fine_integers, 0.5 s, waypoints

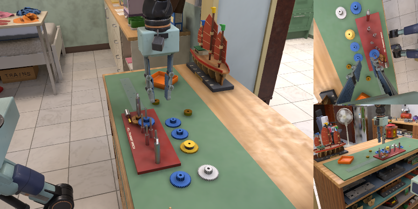R 543 -67 124, 0 -1 -100, -100 0 0, 34. Base. Camera 378 -682 465, 21 83 -51, 97 -26 -2
54332,-6703,12425,22208,-22150,164,3429,0,0,0

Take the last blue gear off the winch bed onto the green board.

50035,-6934,12695,22174,-22131,41,3429,-16,2,1
